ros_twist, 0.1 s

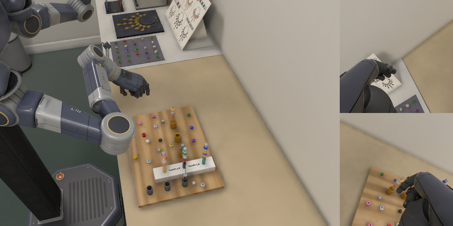R 436 -10 209, 7 12 -99, 97 -25 4, 48, tips 15 4 123, 15 91 125, 6 44 75, -10 40 66, -21 39 59. L 505 339 417, 0 0 -100, -100 0 0, 96, tips 15 12 123, 21 -106 124, 4 -106 125, -13 -107 122, -28 -104 102. Base. Camera 390 -814 974, 15 65 -74, 97 -23 -1

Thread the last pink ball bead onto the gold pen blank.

right_twist: {linear: {x: 0.001, y: -0.005, z: -0.075}, angular: {x: -0.02, y: -0.01, z: 0.12}}
right_gripper: {position: 0.033}
right_thumb: {thumb_x: 0.010, thumb_y: 0.037, thumb_z: -0.055}
right_index: {index_x: 0.010, index_y: -0.049, index_z: -0.076}
right_middle: {middle_x: 0.000, middle_y: 0.000, middle_z: 0.000}
right_ring: {ring_x: 0.000, ring_y: 0.000, ring_z: 0.000}
right_little: {little_x: 0.000, little_y: 0.000, little_z: 0.000}
left_twist: {linear: {x: 0.000, y: 0.000, z: 0.000}, angular: {x: 0.00, y: 0.00, z: 0.00}}
left_gripper: {position: 0.096}
left_thumb: {thumb_x: 0.000, thumb_y: 0.000, thumb_z: 0.000}
left_index: {index_x: 0.000, index_y: 0.000, index_z: 0.000}
left_middle: {middle_x: 0.000, middle_y: 0.000, middle_z: 0.000}
left_ring: {ring_x: 0.000, ring_y: 0.000, ring_z: 0.000}
left_little: {little_x: 0.000, little_y: 0.000, little_z: 0.000}
cmd_vel: {linear: {x: 0.000, y: 0.000}, angular: {z: 0.00}}
